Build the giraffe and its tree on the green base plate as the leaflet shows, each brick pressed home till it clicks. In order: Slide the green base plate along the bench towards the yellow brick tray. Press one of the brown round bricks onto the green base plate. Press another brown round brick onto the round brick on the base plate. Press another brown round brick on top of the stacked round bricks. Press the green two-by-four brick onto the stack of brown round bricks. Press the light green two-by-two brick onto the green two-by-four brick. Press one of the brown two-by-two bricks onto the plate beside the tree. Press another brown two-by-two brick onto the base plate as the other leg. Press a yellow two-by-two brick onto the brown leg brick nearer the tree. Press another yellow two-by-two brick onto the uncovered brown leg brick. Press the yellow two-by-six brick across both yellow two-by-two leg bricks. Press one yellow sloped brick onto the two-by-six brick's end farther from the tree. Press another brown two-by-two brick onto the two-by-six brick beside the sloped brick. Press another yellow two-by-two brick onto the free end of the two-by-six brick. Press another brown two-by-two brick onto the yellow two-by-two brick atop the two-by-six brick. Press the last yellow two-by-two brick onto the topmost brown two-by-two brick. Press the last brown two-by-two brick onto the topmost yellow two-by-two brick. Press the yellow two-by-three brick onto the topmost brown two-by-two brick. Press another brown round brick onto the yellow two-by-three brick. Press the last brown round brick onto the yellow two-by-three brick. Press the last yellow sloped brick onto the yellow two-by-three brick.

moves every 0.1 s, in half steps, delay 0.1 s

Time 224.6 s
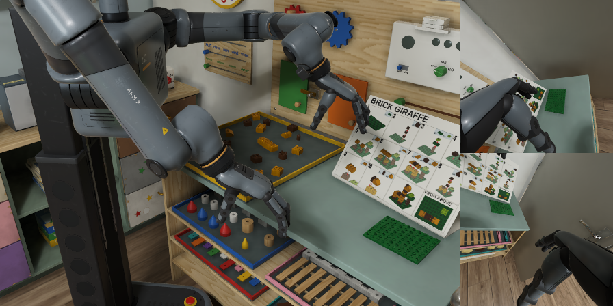C528 R512623417499600500599501489096t517487622i529606623m506607625r482607621e434506404 L569606487500600499401500512096t517513622i529394623m506393625r482393621e523563578

L496484459476494501500e503478495
L493474445466492504500e504474491
L490466431457490508500e502476489
L487456420447486511500e503472485
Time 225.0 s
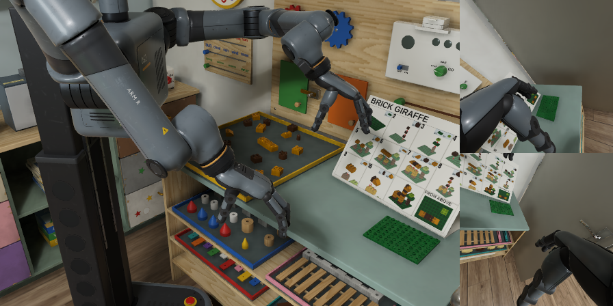C528 R512623417499600500599501489096t517487622i529606623m506607625r482607621e434506404 L568602477498598479400499506096t517513622i529394623m506393625r482393621e523558576

Re500500500 L485446414440484516500e502466487
L480432410434482521500e501460484
L476418408427480529500e499454487
L476408408422478535500e497456486
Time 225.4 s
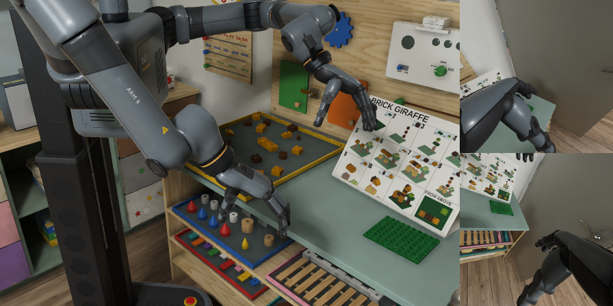C528 R512623417499600500599501489096t517487622i529606623m506607625r482607621e434506404 L564589456492577437401487497096t517513622i529394623m506393625r482393621e524550572

L477392414420478543500e496452481
L478382424417480551500e493450481
L482372436415482554500e490448482
L486366448416484560500e488446482
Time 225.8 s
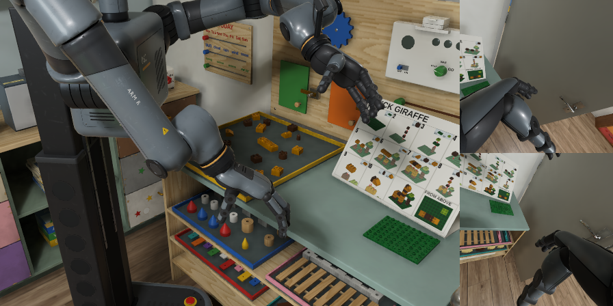C528 R512623417499600500599501489096t517487622i529606623m506607625r482607621e434506404 L560563437487524404412453500096t517513622i529394623m506393625r482393621e522539568

L492362461415488564500e485446483
L496362473417492565500e484450485
L499364487421498563500e480454482
L501368498425502561500e479450484
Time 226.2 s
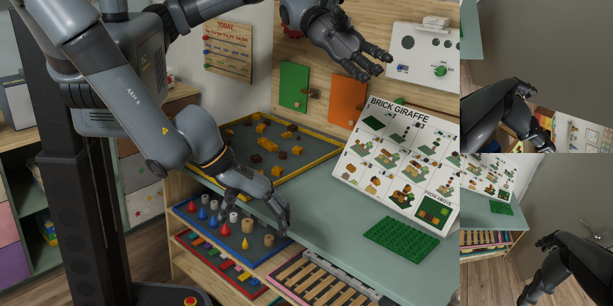C528 R512623417499600500599501489096t517487622i529606623m506607625r482607621e434506404 L558532430499460408441426532096t517513622i529394623m506393625r482393621e519528564

L502376508427506557500e478454486
L502384516433510552500e480458487
L504394519437514545500e479462489
L502406523443516539500e480468490
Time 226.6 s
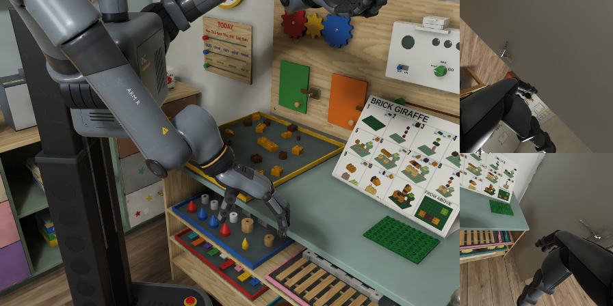C528 R512623417499600500599501489096t517487622i529606623m506607625r482607621e434506404 L560504433520423439473436572096t517513622i529394623m506393625r482393621e514519561

L501422524450516532500e484474492
L499434523459514526500e485476493
L500448519468512520500e487482494
L499460516477510514500e491488496
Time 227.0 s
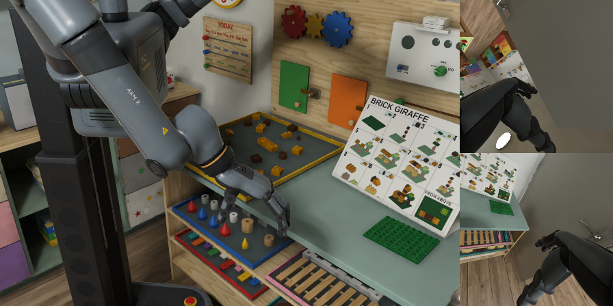C528 R512623417499600500599501489096t517487622i529606623m506607625r482607621e434506404 L560487439533413465495461592096t517513622i529394623m506393625r482393621e511514560

L499476509485506509500e495492497
L499488504e498496499
L499498502497502501500
hold
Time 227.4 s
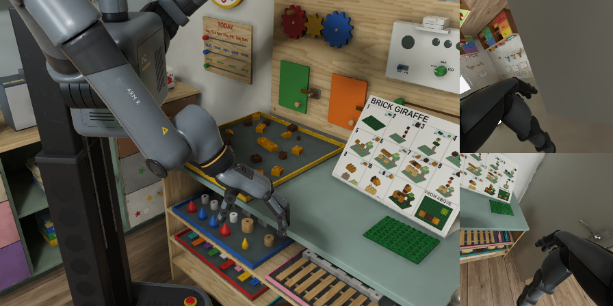C528 R512623417499600500599501489096t517487622i529606623m506607625r482607621e434506404 L560483440537411472500470595096t517513622i529394623m506393625r482393621e510513559

hold
hold
L500502500
L503508499498500503500
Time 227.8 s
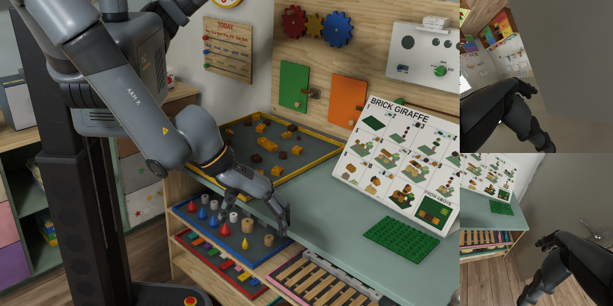C528 R512623417499600500599501489096t517487622i529606623m506607625r482607621e434506404 L560483441537411472501470595096t517513622i529394623m506393625r482393621e511513560

L506518499495504511500
L507528500490506520500
L512538500484508528500
L518552502480508535500
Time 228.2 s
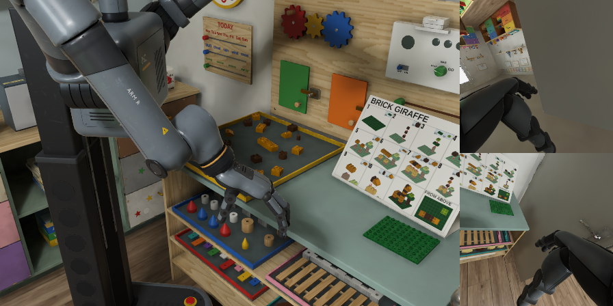C528 R512623417499600500599501489096t517487622i529606623m506607625r482607621e434506404 L562489441548415477508478597096t517513622i529394623m506393625r482393621e513517559

L522562507476510541500e532554499
L527574510471508548500e535566501
L532586516467506558500e534576503
L536598521466504564500e531582504
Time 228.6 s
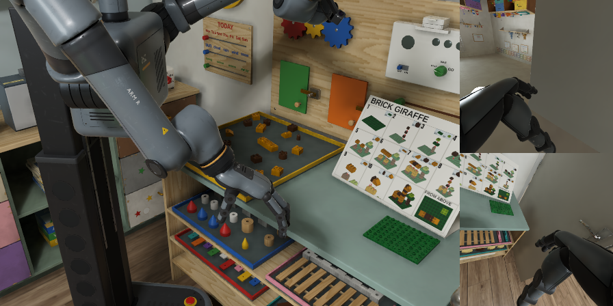C528 R512623417499600500599501489096t517487622i529606623m506607625r482607621e434506404 L569505443574434489517503598096t517513622i529394623m506393625r482393621e520530559

L537612527464500570500e528592504
L538626534464496574500e524600504
L534640539463492579500e517606506
L528650545464488581500e512610510
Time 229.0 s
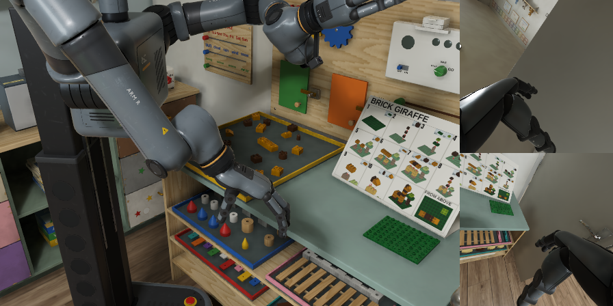C528 R512623417499600500599501489096t517487622i529606623m506607625r482607621e434506404 L578533451598482503504536593096t517513622i529394623m506393625r482393621e525551561

L521656549468486582500e500614514
L515656555471484581500e491616518
L513648561471480577500e481614519
L511640567474478574500e473610520
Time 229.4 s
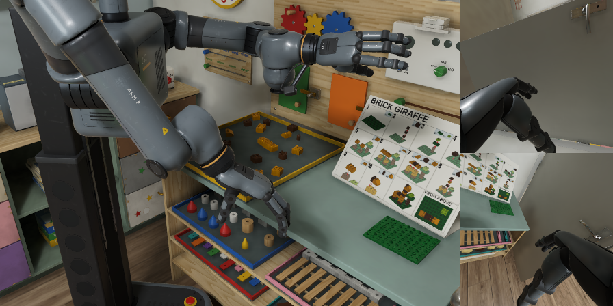C528 R512623417499600500599501489096t517487622i529606623m506607625r482607621e434506404 L582569463590543512467548581096t517513622i529394623m506393625r482393621e524576565

L510632573475478567500e463606524
L510626580477478561500e455602525
L507618585479476558500e449592527
L502614585480476553500e446584524
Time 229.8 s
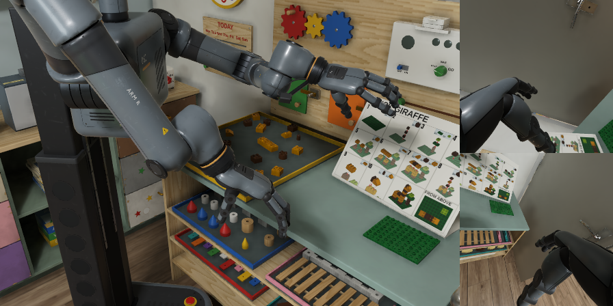C528 R512623417499600500599501489096t517487622i529606623m506607625r482607621e434506404 L582598480557581513433537565096t517513622i529394623m506393625r482393621e514597571

L496608583483478548500e444574523
L492602583483478544500e443566522
L486592577485480541500e444556521
L481584569487482535500e447548516
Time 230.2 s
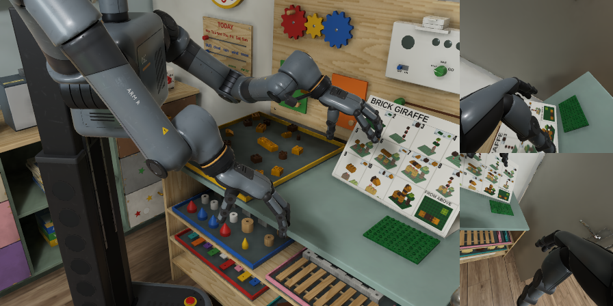C528 R512623417499600500599501489096t517487622i529606623m506607625r482607621e434506404 L579621497525597507415518549096t517513622i529394623m506393625r482393621e502612576

L480572561489484531500e451538513
L481560552491486525500e457530510
L483548541494488520500e466524509
L484536532495492516500e474518507
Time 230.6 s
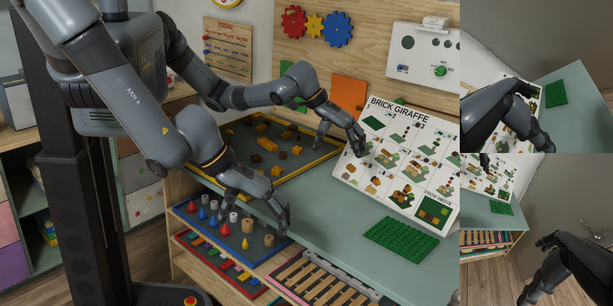C528 R512623417499600500599501489096t517487622i529606623m506607625r482607621e434506404 L574634508505600501408504539096t517513622i529394623m506393625r482393621e492619579

L489522521496494509500
L495512511499498504500
hold
hold
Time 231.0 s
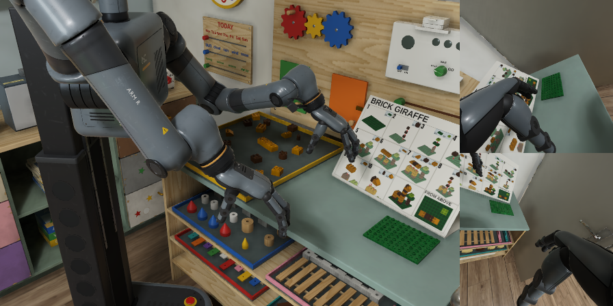C528 R512623417499600500599501489096t517487622i529606623m506607625r482607621e434506404 L572638511500600500407500537096t517513622i529394623m506393625r482393621e490621580

hold
hold
R500504500 L500502500
R500516500e500516500 L500514500e499516497
R500532500e499532502 L500532500e499534497
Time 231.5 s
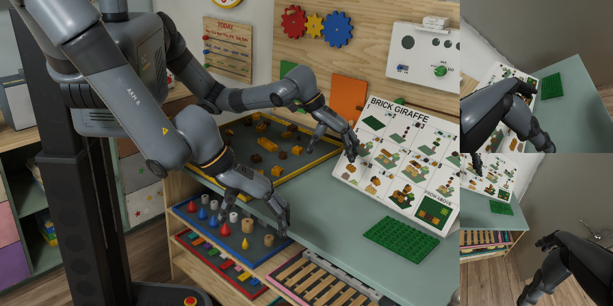C528 R512624417499600500599501489096t517487622i529606623m506607625r482607621e435507404 L572638511500600500407500537096t517513622i529394623m506393625r482393621e490622579

R500546500e501544498 L500548500e498544499
R500552500e505548492 L500554500e497544501
R500548500e504546493 L500548500e497542501
R500540500e500540500 L500540500e500540500
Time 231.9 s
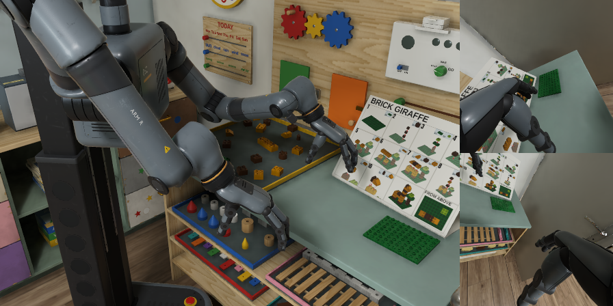C528 R512634417499600500599501489096t517487622i529606623m506607625r482607621e435517403 L572649511500600500407500537096t517513622i529394623m506393625r482393621e489631579

R500538500e499540502 L500536500e501540498
R500534500e494538506 L500532500e503540499
R500520500e491526511 L500520500e506530499
hold
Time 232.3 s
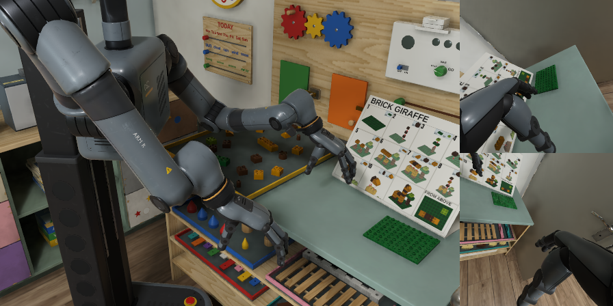C528 R512642417499600500599501489096t517487622i529606623m506607625r482607621e434525404 L573656511500600500407500537096t517513622i529394623m506393625r482393621e490639579

hold
hold
hold
hold
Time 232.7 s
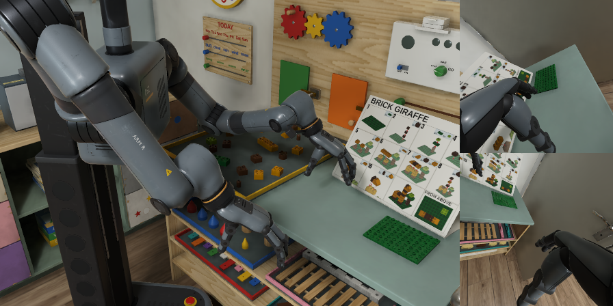C528 R512642417499600500599501489096t517487622i529606623m506607625r482607621e434525404 L572656511500600500407500537096t517513622i529394623m506393625r482393621e490639579

hold
Lr501511501
Lr504542495
Lr505564468
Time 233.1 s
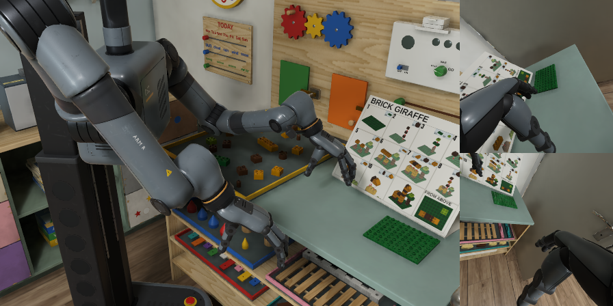C528 R512642417499600500599501489096t517487622i529606623m506607625r482607621e434525404 L572656511500600500407500537096t517513622i529394623m506393625r483407622e490639579

Lr504553449
Lr501526452
hold
hold
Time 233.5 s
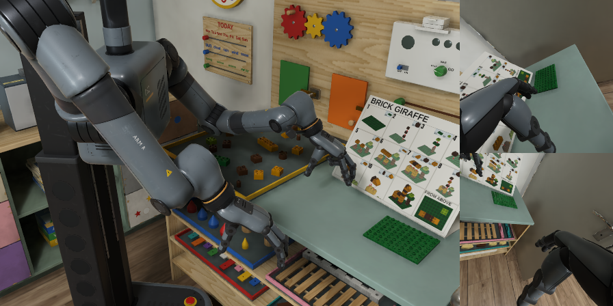C528 R512642417499600500599501489096t517487622i529606623m506607625r482607621e434525404 L572656511500600500407500537096t517513622i529394623m506393625r487460569e490639579

L501498498500498500500m500501500r500500497
L508492495498496499500t500494502i499506501m500506500
L518486490498494496500t500489502i499511501m500512500
L545492479498488489500t500488502i499511501m500512500
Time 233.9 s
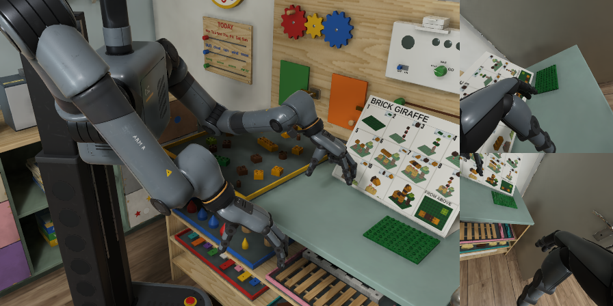C528 R512642417499600500599501489096t517487622i529606623m506607625r482607621e434525404 L574655510501600499406501534092t517508623i528400625m506399625r487460567e491639578

L573504464495482482500t500489500i499512500m500512500
L595522457493486478500t500490500i499512500m500512500
L605534452492494476500t500491500i499511500m500512500
L606542450493500474500t500489500i500504500m500506500
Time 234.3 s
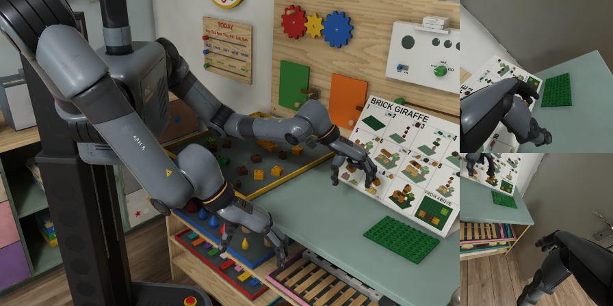C528 R512642417499600500599501489096t517487622i529606623m506607625r482607621e434525404 L594658501515599496404516525064t517495624i527415625m506414625r487460567e498637568

L602546449493502474500t500496500i500505500m500505500
L589548451494502477500t500498500m500503500e531474441
L574548455494500480500t500498500m500503500e534466448
L555546467496498483500e524470451
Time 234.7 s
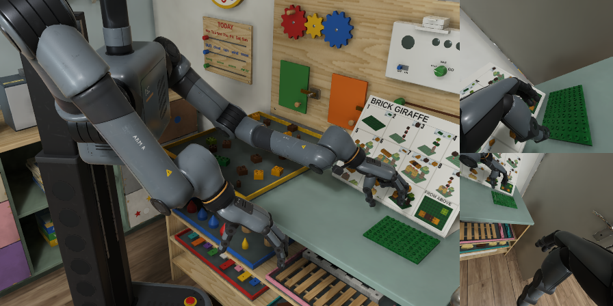C528 R512642417499600500599501489096t517487622i529606623m506607625r482607621e434525404 L613668491530595492408531525054t517490624i527419625m506419625r487460567e505630555

R499500502 L537540479496498488500t500497500
L519532489t500497500i500503500m500503500
L508522495t500499500i500501500m500501500
L500512500t500496500i500502500m500502500
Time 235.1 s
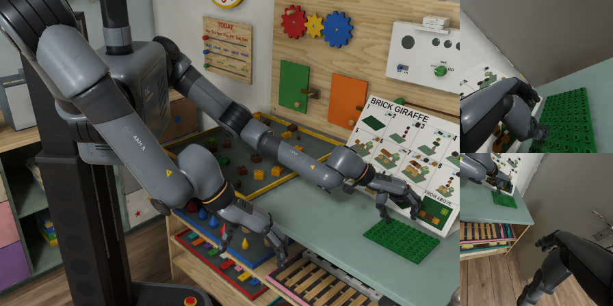C528 R512642417499600500599501489096t517487622i529606623m506607625r482607621e434525404 L619675488535593491410537523049t517486624i526421625m506421625r487460567e507627548

Lt499500500i500499500m500499500
L500502500
hold
hold
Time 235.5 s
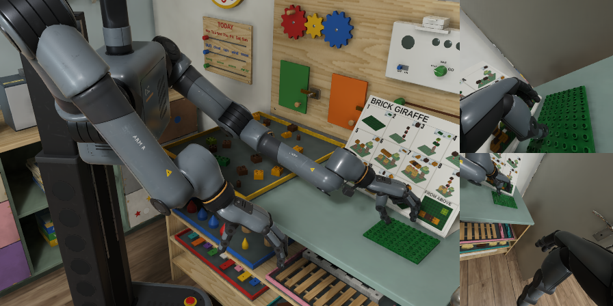C528 R512642417499600500599501489096t517487622i529606623m506607625r482607621e434525404 L619676488535593490410537523049t516486624i527421625m506420625r487460567e507627547

hold
L497506501
L496514502501500498500
L496516502
L496514502
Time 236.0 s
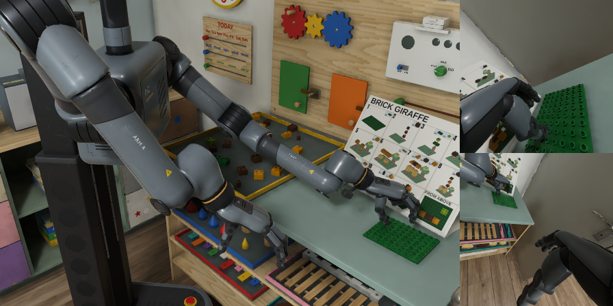C528 R512642417499600500599501489096t517487622i529606623m506607625r482607621e434525404 L618678488536593491410537524049t516486624i527420625m506420625r487460567e506628547

L497514501
L499514502
L500510500
L502514501t501501500
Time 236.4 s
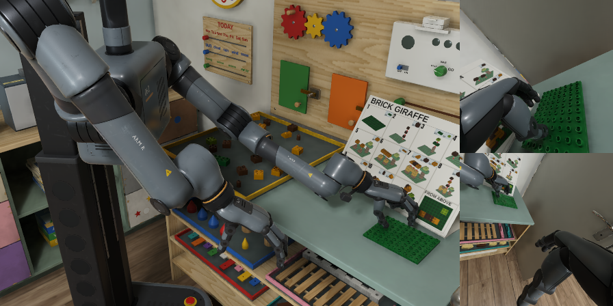C528 R512642417499600500599501489096t517487622i529606623m506607625r482607621e434525404 L618680488536593491410537524048t516485624i527420625m506420625r487460567e506628546

hold
Lt501503500
hold
L499506502
Lt501504500
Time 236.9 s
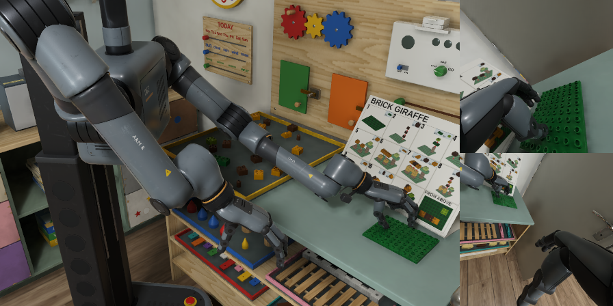C528 R512642417499600500599501489096t517487622i529606623m506607625r482607621e434525404 L618681488536593491410537524048t517485624i527420625m506420625r487460567e506628546

hold
L499506502t501505500
L496506507
L489506514
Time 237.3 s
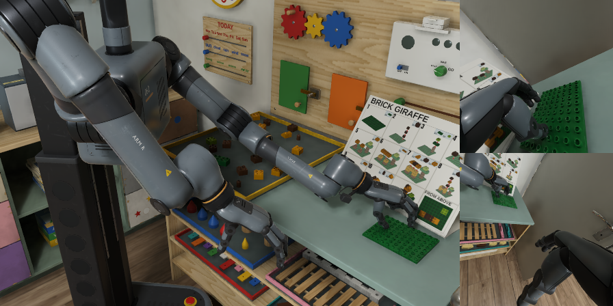C528 R512642417499600500599501489096t517487622i529606623m506607625r482607621e434525404 L618681488536593491410537524048t518484623i527420625m506420625r487460567e505628546

L478506526t500506500
L468506539t499507500
L457506551
L450506558t498507500
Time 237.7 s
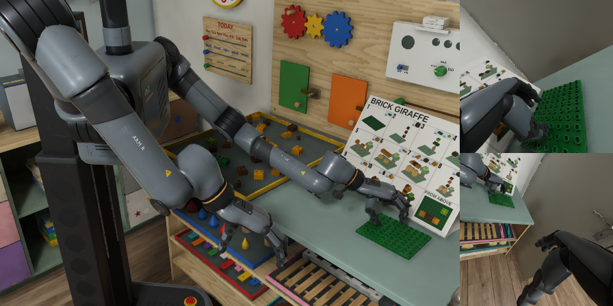C528 R512642417499600500599501489096t517487622i529606623m506607625r482607621e434525404 L611681495536593490410537524049t518485623i527420625m506420625r487460567e500635557

L445506567e454532585
L439506572t498506500e449526589
L434506576t498506500
L433506578
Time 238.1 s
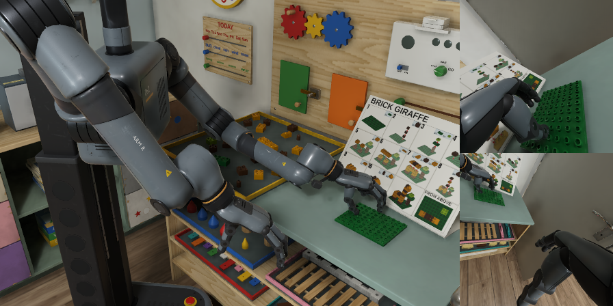C528 R512642417499600500599501489096t517487622i529606623m506607625r482607621e434525404 L599681509536593490410537523050t518487623i527420625m506420625r487460567e490641575

L433506578t498506501
L433508578t498505501
L434508576
L435508575e434490569
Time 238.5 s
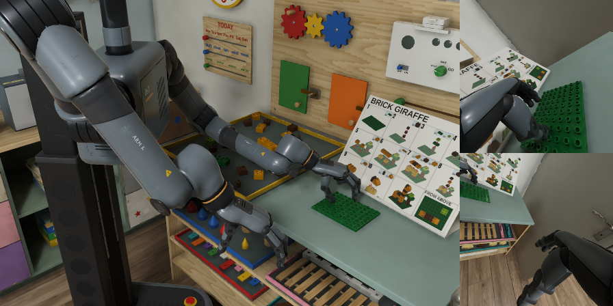C528 R512642417499600500599501489096t517487622i529606623m506607625r482607621e434525404 L585680525536593490410538523049t517486624i527420625m506420625r487460567e475642591

L441508569t498506500e438486562
L447508563e440486552
L455508552e448486540
L463508543e456486531
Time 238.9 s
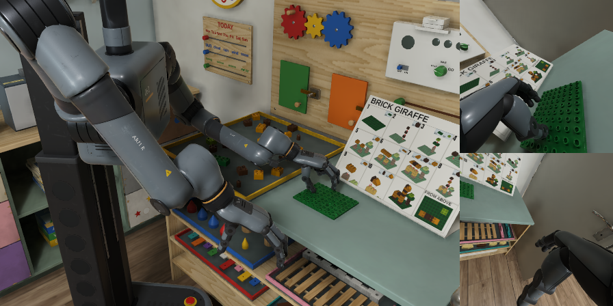C528 R512642417499600500599501489096t517487622i529606623m506607625r482607621e434525404 L573680537536593490410537523049t516486624i527420625m506420625r487460567e463639602

L472508532e467490521
L481506521e477494514
L491502511t499507500e487496508
L497498505e497496505
